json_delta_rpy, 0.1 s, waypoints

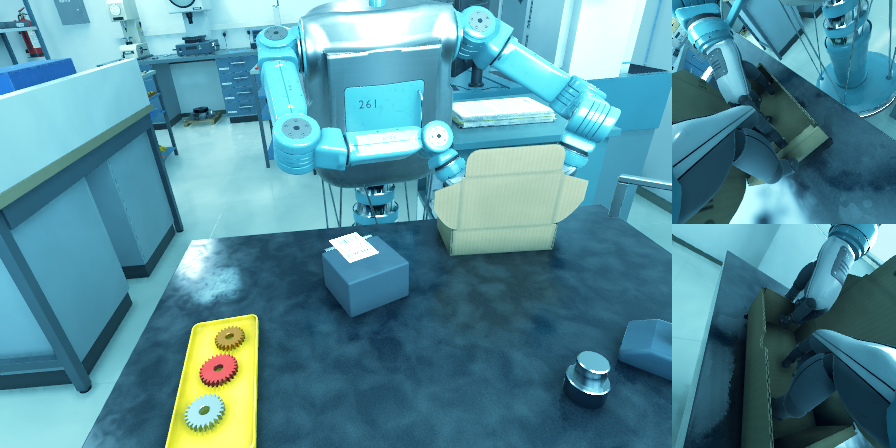R 409 133 17, -1 0 -100, 69 73 0, 37, tips 14 10 124, 15 81 125, 7 44 73. L 441 256 37, 4 24 -97, 14 96 24, 3, tips 15 -34 123, 16 -60 124, 7 -45 63. Base. Camera 1129 -250 477, -87 9 -48, 15 99 -8

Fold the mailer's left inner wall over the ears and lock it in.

{"right": {"position": {"x": -0.6, "y": -2.9, "z": -11.4}, "rotation": {"roll": -0.4, "pitch": -0.1, "yaw": -0.2}, "thumb": {"thumb_x": 0.8, "thumb_y": 0.8, "thumb_z": 0.4}, "index": {"index_x": -0.1, "index_y": 0.5, "index_z": 0.3}, "middle": {"middle_x": 0.0, "middle_y": 0.0, "middle_z": 0.1}}, "left": {"position": {"x": 1.2, "y": 3.7, "z": 7.9}, "rotation": {"roll": -16.5, "pitch": 2.5, "yaw": -0.4}, "grip": 0.00, "thumb": {"thumb_x": 2.1, "thumb_y": -5.5, "thumb_z": -1.2}, "index": {"index_x": 0.9, "index_y": 4.2, "index_z": -0.7}, "middle": {"middle_x": 0.0, "middle_y": 0.0, "middle_z": -0.1}}, "base": {"forward": 0.0, "left": 0.2, "turn_left": 0.0}}
